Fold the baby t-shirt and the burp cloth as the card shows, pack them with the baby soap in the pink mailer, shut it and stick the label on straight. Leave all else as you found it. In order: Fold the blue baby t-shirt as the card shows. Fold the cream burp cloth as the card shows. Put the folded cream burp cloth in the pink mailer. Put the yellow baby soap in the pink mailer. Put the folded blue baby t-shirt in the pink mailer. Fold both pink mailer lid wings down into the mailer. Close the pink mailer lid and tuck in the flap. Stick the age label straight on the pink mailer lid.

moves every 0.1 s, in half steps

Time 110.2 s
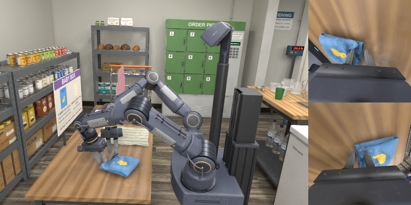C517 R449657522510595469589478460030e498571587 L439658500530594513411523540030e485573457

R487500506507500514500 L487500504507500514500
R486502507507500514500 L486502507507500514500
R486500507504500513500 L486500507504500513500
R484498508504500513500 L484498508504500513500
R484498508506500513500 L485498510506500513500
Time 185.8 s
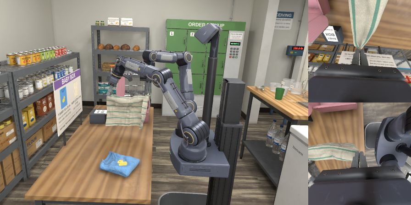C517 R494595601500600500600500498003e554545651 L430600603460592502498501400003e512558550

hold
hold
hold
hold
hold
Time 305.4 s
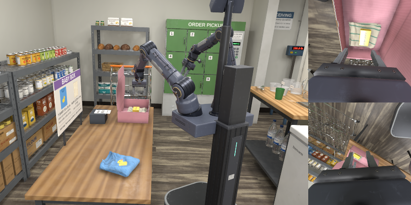C517 R562585709463591518544534417040e613501632 L477625703500598521400500502072e493529626

L556434486498496501508
L564436484496494502500
L561438483496494502504
L559438484496496502500
L559438484496496502504
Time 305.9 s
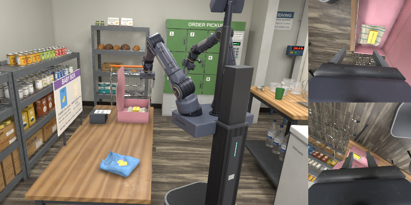C517 R562585709463591518544534417040e613501632 L493608699498598518400498497088e503517619

L564436484496496502500
L564438484496494502504
L562438485496494500500
L562438485496496500504
L562436485496496502500
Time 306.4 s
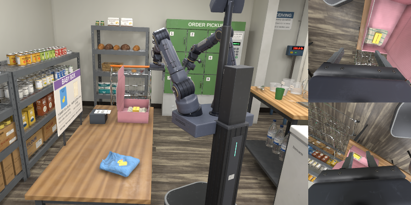C517 R562585709463591518544534417040e613501633 L510591696495599515400497493096e512509613

L563438482496496502504
L564438484498494501500
L557442485498494501500
L535464489
L512486496
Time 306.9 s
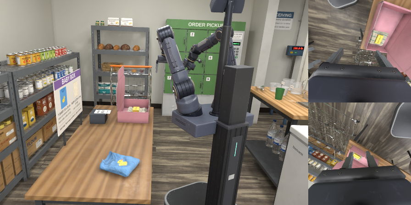C517 R562585709463591518544534417040e613501633 L523578692494599513401495489100e517505608

hold
hold
hold
hold
B499501502
B496504508
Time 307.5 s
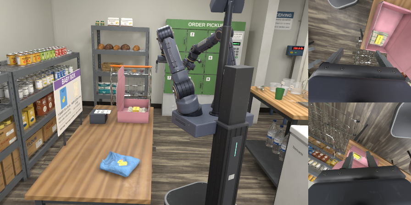C517 R562586708463591517545534417040e613501632 L522578692494599513401495488100e517505608

B490509518
B485514528
B480518536
B476522545
B472526552
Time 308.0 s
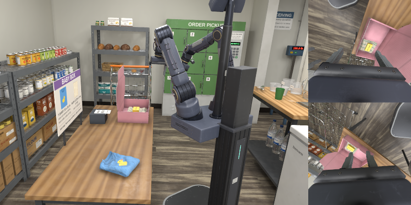C517 R546585692461591513554534423040e606500622 L509578671492599512403495477100e513505587

B467529560
B463532566
B460534572
B459535574
L503500501 B457536577
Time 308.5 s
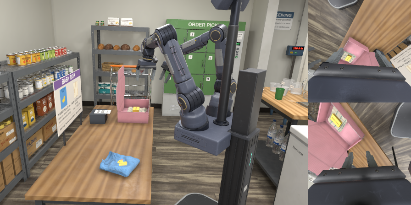C517 R516585644459591502573534441040e594500597 L486578614489599509413495451100e514505539

B455538581
B455538581
B456538579
B455538580
B457536576
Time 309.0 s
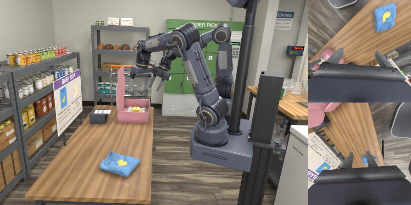C517 R501585585461591490588534466040e589501564 L481578547487599506432496427100e529505485

B459534573
B462532568
B466530561
B470527555
B475522547
